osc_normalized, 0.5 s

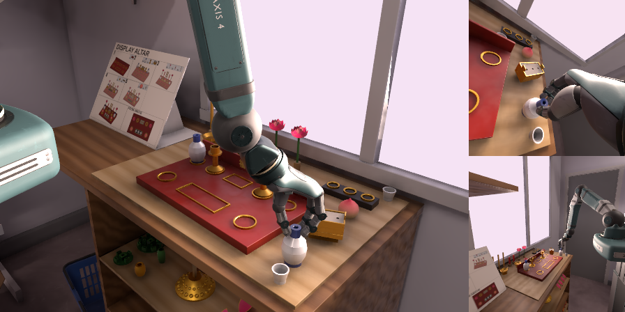R 388 -362 88, 0 0 -100, 65 -76 0, 14, tips 15 32 124, 23 63 125, 6 60 125. Base. Camera -196 -553 509, 80 43 -42, 48 -88 1

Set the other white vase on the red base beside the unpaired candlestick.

[0.000, 0.000, 0.000, 0.000, 0.000, 0.000, 1.00, 0.009, 0.051, -0.015, -0.002, -0.012, -0.004, 0.001, -0.012, -0.005, 0.000, 0.000, 0.000]
